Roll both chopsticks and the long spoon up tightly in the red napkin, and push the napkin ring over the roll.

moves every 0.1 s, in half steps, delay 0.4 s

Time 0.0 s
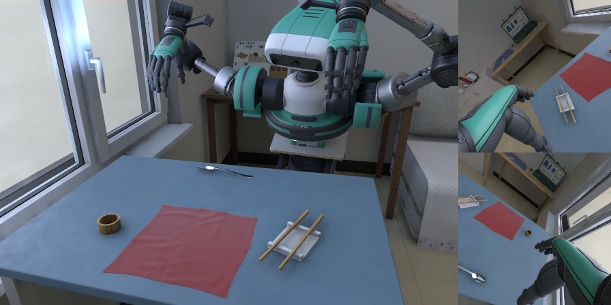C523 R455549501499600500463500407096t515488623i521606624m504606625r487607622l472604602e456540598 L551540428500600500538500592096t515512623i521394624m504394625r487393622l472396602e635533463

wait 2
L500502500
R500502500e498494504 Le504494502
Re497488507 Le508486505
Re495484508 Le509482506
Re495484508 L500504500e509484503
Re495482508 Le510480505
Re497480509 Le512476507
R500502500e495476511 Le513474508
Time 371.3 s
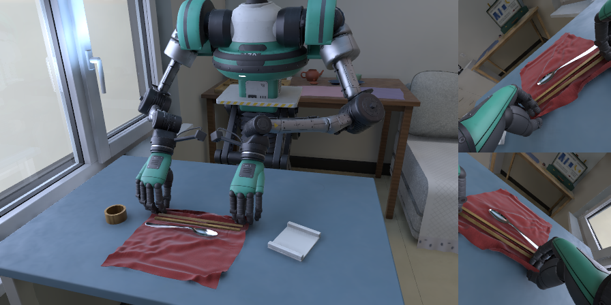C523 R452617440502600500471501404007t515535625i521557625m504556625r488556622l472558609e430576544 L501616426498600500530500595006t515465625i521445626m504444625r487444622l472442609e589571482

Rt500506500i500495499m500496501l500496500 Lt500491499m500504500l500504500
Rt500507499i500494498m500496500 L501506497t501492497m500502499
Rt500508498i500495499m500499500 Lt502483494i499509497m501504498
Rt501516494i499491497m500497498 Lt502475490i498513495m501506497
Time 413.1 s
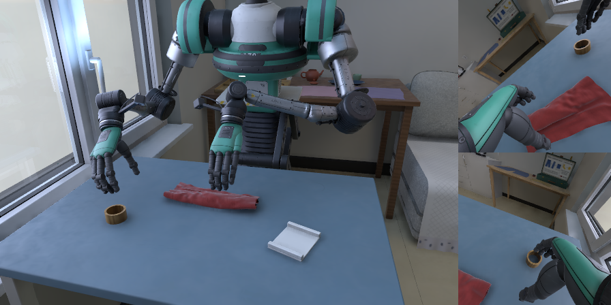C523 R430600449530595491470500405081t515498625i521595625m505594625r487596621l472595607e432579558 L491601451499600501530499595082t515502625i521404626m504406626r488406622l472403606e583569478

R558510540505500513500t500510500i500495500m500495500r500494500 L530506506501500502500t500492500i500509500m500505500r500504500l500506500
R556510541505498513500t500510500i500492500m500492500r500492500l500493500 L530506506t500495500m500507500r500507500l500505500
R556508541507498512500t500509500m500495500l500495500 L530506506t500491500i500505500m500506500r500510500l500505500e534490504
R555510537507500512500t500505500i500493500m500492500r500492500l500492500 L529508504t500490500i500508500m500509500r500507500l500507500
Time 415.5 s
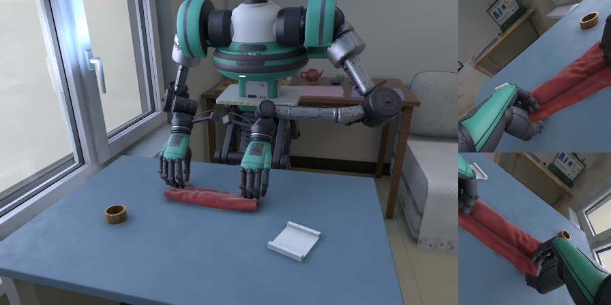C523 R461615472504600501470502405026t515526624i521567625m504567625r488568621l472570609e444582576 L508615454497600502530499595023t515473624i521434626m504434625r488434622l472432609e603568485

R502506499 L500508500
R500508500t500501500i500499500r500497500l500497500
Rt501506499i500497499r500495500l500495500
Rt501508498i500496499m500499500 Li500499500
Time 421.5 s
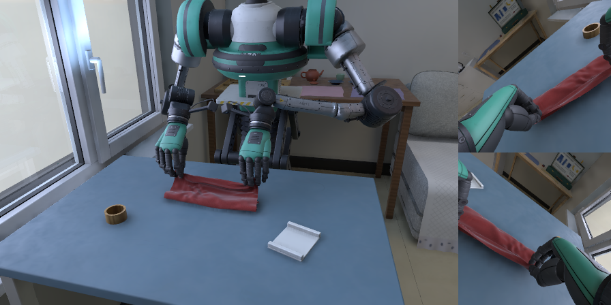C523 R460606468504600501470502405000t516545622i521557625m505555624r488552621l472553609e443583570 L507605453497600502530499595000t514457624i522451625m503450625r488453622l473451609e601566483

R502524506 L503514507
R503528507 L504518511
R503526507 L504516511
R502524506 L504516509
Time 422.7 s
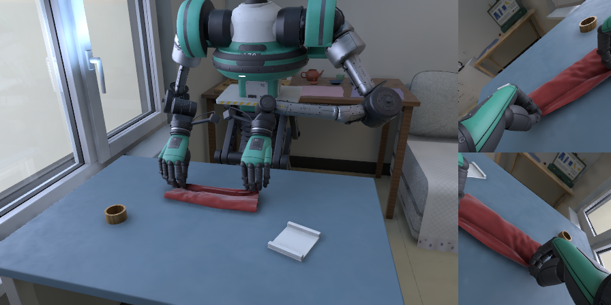C523 R460616470504600501470502405000t516545622i521557625m505555624r488552621l472553609e444582575 L508611456497600502530499595000t514457624i522451625m503450625r488453622l473451609e603568486

hold
Rt501505498i500494498m500500499r500504501l500504500
Rt500491502i500504500m499507501r500510501l500511501
Rt499482503i500510500m499512501r500511500l500515500
Rt499480502i500512500m500511501r500509499l500509500
Rt499487502i500509501r500508500l500507499
Rt500495500i500503500l500504500
hold
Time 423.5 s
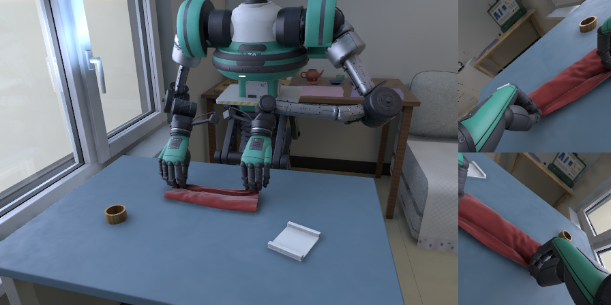C523 R460616470504600501470502405001t516542622i521558625m504559624r488558622l472560610e444582575 L508611456497600502530499595000t514457624i522451625m503450625r488453622l473451609e603568486

R500498500
R499490503
R498480507
R500480513
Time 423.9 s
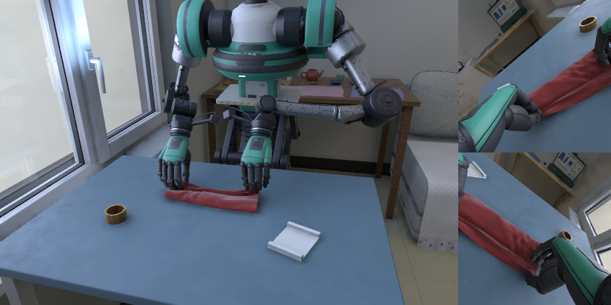C523 R460616470504600501470502405027t515526624i521568625m504568625r488567622l472570609e444582575 L508611456497600502530499595000t514457624i522451625m503450625r488453622l473451609e603568486

R502486516
R505490519
R506492521
hold
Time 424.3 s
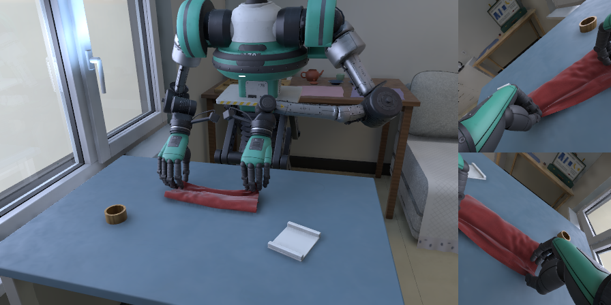C523 R460614471504600501470502405027t515526624i521568625m504568625r488568622l472570609e444582576 L508611456497600502530499595000t514457624i522451625m503450625r488453622l473451609e603568486

R501500504
R500500500
hold
R500500500
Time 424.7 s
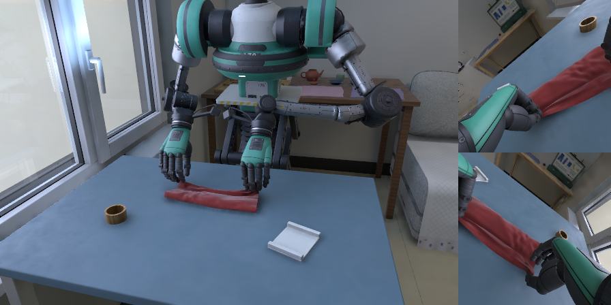C523 R461612475504600501470502405027t515526624i521568625m504568625r488568622l472570609e444581579 L508611456497600502530499595000t514457624i522451625m503450625r488453622l473451609e603568486

R501506497
R500514496
R500518496
R500518496
R501510497
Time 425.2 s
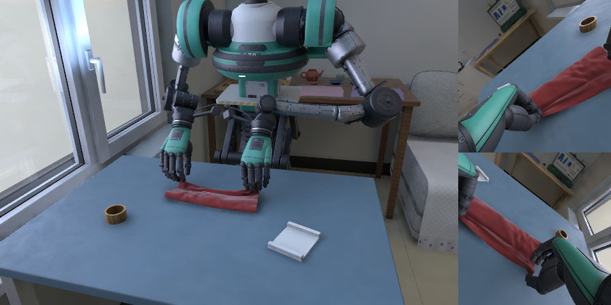C523 R461612475504600501470502405027t515526624i521568625m504568625r488568622l472570609e444581579 L508611456497600502530499595000t514457624i522451625m503450625r488453622l473451609e603568486

hold
hold
hold
hold
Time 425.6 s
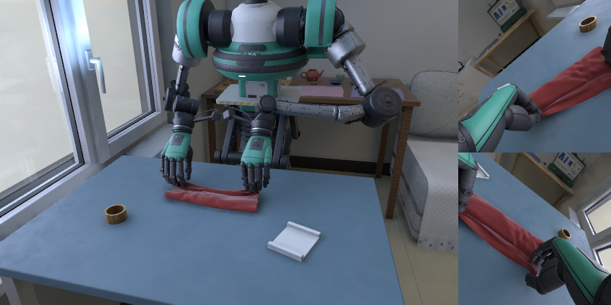C523 R461616474504600501470502405027t515526624i521568625m504568625r488568622l472570609e445581579 L508611456497600502530499595000t514457624i522451625m503450625r488453622l473451609e603568486

R500502500
R500506500
R500508500
R500508500
R501508502
R501508502
R501508502m499501501
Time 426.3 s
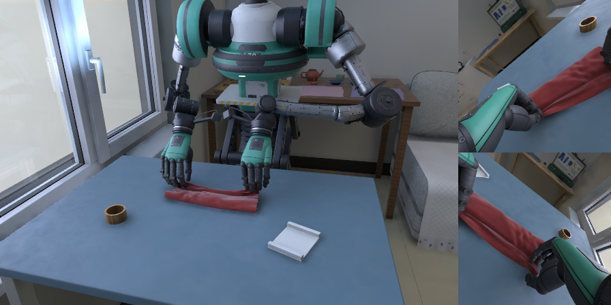C523 R461617474504600501470502405027t515526624i521568625m504568625r488568622l472570609e445581579 L508611456497600502530499595000t514457624i522451625m503450625r488453622l473451609e603568486

hold
Ri500501501m499502502
hold
Rt500500501i500501501m500502502
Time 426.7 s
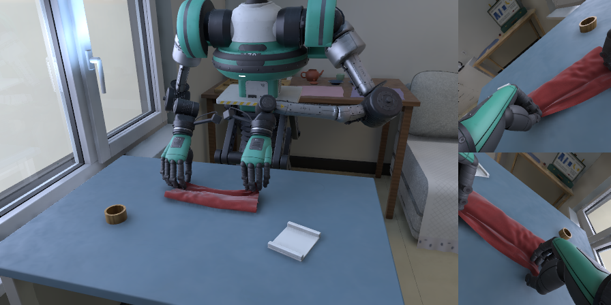C523 R461617474504600500470501405026t515526624i521567625m504567624r488568622l472570609e445581579 L508611456497600502530499595000t514457624i522451625m503450625r488453622l473451609e603568486

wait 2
Rt500503500i500497500m500499501r500497500l500497500
Rt500506500i500494500m500496501r500494500l500495500
R501508502t500507500l500495500
R501506502t500507499i500494499m500496500r500494500l501494500
Rt500508499i500494500m500495500r500494500l501494500
Rt500507499i500495500r500494500l500494500
R501504502i500495500m500496501r500494500l500494500
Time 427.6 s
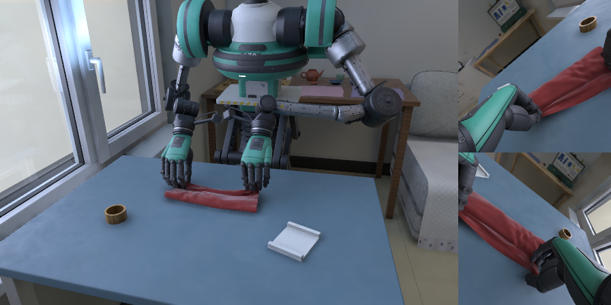C523 R461617474504600500470501405021t515528625i521564626m504564625r488564622l472567609e445581579 L508611456497600502530499595000t514457624i522451625m503450625r488453622l473451609e603568486

Rt500504500i500494500m500496501r500494500l500494500
Rt500504500i500494500m500496501r500494500l500494500
Rt500504500i500494499m500496500r500494499l500494500
R501506502t500505500i500494499m500495500r500494499l500494500
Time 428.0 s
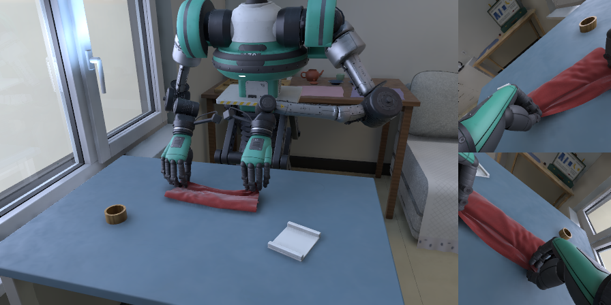C523 R461617474504600500470502405007t515536624i521557626m504559625r488557622l472560610e445581579 L508611456497600502530499595000t514457624i522451625m503450625r488453622l473451609e603568486

Rt500506500
Rt500504500m500496501
Rt500502499i500497499m500495500
Rt501511496i499492497m500498499
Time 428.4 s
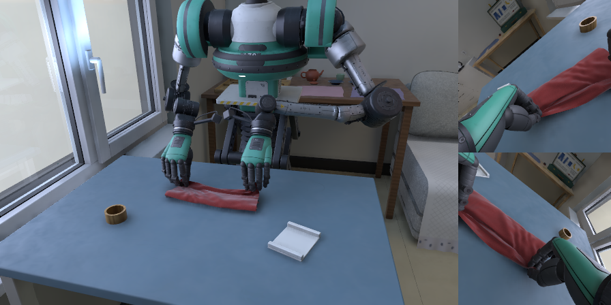C523 R462617474504600500470502405000t515538625i521552626m504553625r487550622l472553610e445581579 L508611456497600502530499595000t514457624i522451625m503450625r488453622l473451609e603568486

R499506503t502520493i498488496m500497498
Rt503527489i498485494m500496497
hold
hold
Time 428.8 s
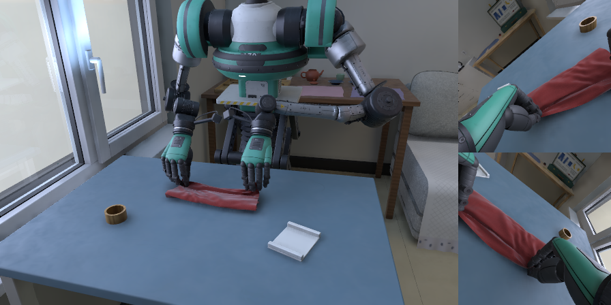C523 R462617474504600500470502405000t515538626i522552626m504549625r487547621l472549610e445581579 L508611456497600502530499595000t514457624i522451625m503450625r488453622l473451609e603568486

hold
R499496498
R499486496 L499498498
R496474491 L498488494
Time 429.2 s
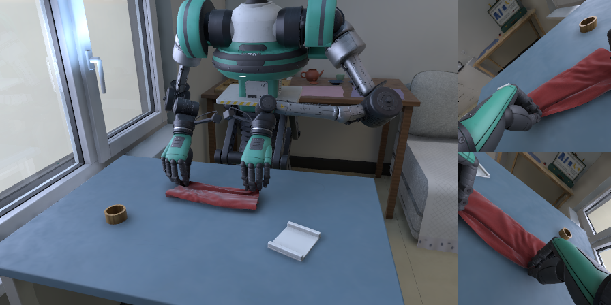C523 R462617474504600501470502405000t515540625i522552626m503549625r488547621l472549610e445581579 L508611456497600502530499595000t514457624i522451625m503450625r488453622l473451609e603568486

R495466487 L496476491
R494462483 L495470487e494490483
R494458479 L494470485
R493458475 L495470481
R492460473 L493470477
